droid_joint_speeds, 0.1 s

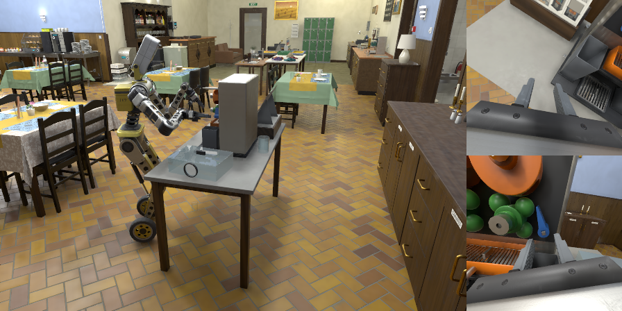R joints 46 35 -76 119 -39 -100 64, 507 -182 259, 92 -39 1, -36 -86 36, 39. L joints 25 12 -7 127 10 -109 13, 481 220 236, 64 0 -77, -1 -100 0, 39. Torso joints 406. Base. Camera 425 -2385 856, 11 92 -38, 99 -12 0

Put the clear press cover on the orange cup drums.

[-0.08, 0.25, 0.29, 0.40, 0.50, -0.03, -0.04, 0.60, 0.00, 0.00, -0.01, 0.02, -0.01, -0.01, 0.00, 0.64, 0.000, 0.000, 0.000, 0.00]
